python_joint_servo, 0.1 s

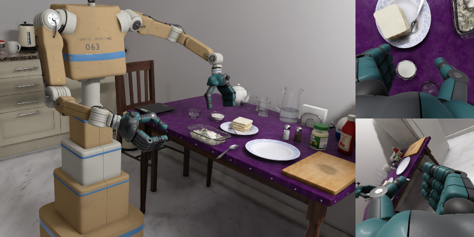R joints 20 7 75 -104 53 -118, 655 -48 177, 57 78 -26, 46 -56 -69, 44, tips 0 -36 180, 43 33 183, 14 33 183, -14 33 183, -43 33 183. L joints -20 77 86 -92 54 -115, 361 656 127, 29 -7 -95, -20 -98 1, 118, tips 0 71 182, 43 -73 184, 14 -73 184, -14 -73 184, -43 -73 184. Torso joints 584. Camera 1826 -1060 765, -69 65 -32, 67 74 6
right.servo_j([0.345, 0.125, 1.315, -1.817, 0.927, -2.060])
right.gripper.move(0.044)
right.move_thumb(0.000, -0.036, 0.180)
right.move_index(0.043, 0.033, 0.183)
right.move_middle(0.014, 0.033, 0.183)
right.move_ring(-0.014, 0.033, 0.183)
right.move_little(-0.043, 0.033, 0.183)
left.servo_j([-0.344, 1.350, 1.503, -1.606, 0.942, -2.014])
left.gripper.move(0.118)
left.move_thumb(0.000, 0.071, 0.182)
left.move_index(0.043, -0.073, 0.184)
left.move_middle(0.014, -0.073, 0.184)
left.move_ring(-0.014, -0.073, 0.184)
left.move_little(-0.043, -0.073, 0.184)
torso.move(0.584)

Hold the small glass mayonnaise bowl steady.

right.servo_j([0.345, 0.125, 1.316, -1.818, 0.925, -2.059])
right.gripper.move(0.045)
right.move_thumb(0.000, -0.037, 0.181)
left.servo_j([-0.442, 1.394, 1.421, -1.418, 0.841, -2.229])
left.gripper.move(0.124)
left.move_thumb(0.000, 0.077, 0.180)
left.move_index(0.043, -0.074, 0.183)
left.move_middle(0.014, -0.074, 0.183)
left.move_ring(-0.014, -0.074, 0.183)
left.move_little(-0.043, -0.074, 0.183)
